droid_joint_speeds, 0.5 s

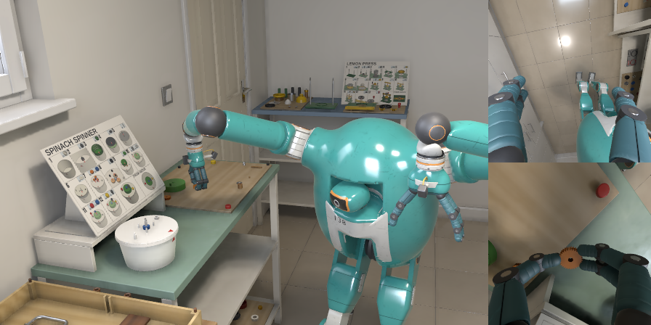R joints 127 50 105 117 74 71 -13, 144 -604 88, -1 -1 -100, 53 85 -2, 23, tips 0 -20 129, 12 18 130, -12 20 130. L joints 110 87 -57 117 -64 105 -28, 391 260 234, 0 0 -100, 0 -100 0, 126, tips 0 75 145, 12 -74 147, -12 -74 147. Torso joints 432. Base. Camera 1474 486 775, -79 -52 -33, -54 84 -5

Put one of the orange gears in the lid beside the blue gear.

[0.05, -0.55, 0.07, -0.12, -0.05, 0.15, 0.47, 0.94, 0.000, 0.000, 0.000, 0.000, 0.000, 0.000, 0.000, 0.000, 0.000, 0.00, 0.00, 0.00, 0.00, 0.00, 0.00, 0.00, 0.00, 0.000, 0.000, 0.000, 0.000, 0.000, 0.000, 0.000, 0.000, 0.000, 0.000, 0.000, 0.000, 0.000]
